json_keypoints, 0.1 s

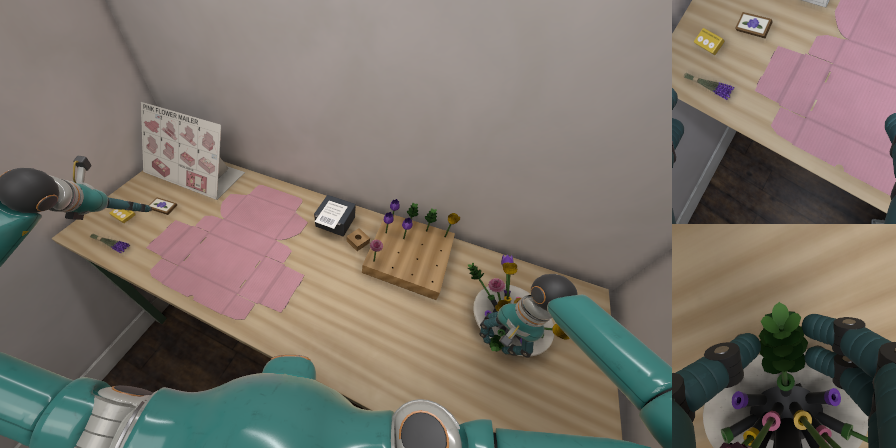R 303 -476 128, -5 7 -100, 66 75 2, 27, tips 0 -24 145, 12 19 147, -12 21 147. L 457 465 386, 60 23 -77, 8 -97 -23, 126, tips 0 75 145, 12 -74 147, -12 -74 147. Base. Camera 6 -117 898, 64 7 -76, 9 -100 -2
{"right": {"points": [309.4, -484.5, 247.3, 287.2, -493.1, 127.3, 318.4, -458.0, 128.2], "thumb": [0.0, -23.8, 145.1], "index": [11.5, 19.3, 146.5], "middle": [-11.5, 21.2, 146.5]}, "left": {"points": [384.6, 437.7, 477.7, 462.2, 394.5, 368.9, 450.9, 536.2, 402.7], "thumb": [0.0, 75.1, 145.5], "index": [11.5, -74.1, 146.5], "middle": [-11.5, -74.1, 146.5]}, "base": [0.0, 0.0, 0.000]}

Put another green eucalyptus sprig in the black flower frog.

{"right": {"points": [309.7, -484.9, 252.1, 285.8, -495.3, 132.1, 320.4, -456.5, 133.1], "thumb": [0.0, -26.8, 145.1], "index": [11.5, 22.4, 146.5], "middle": [-11.5, 24.7, 146.5]}, "left": {"points": [384.4, 437.6, 477.5, 462.0, 394.4, 368.7, 450.8, 536.1, 402.5]}, "base": [0.1, 0.1, 0.000]}
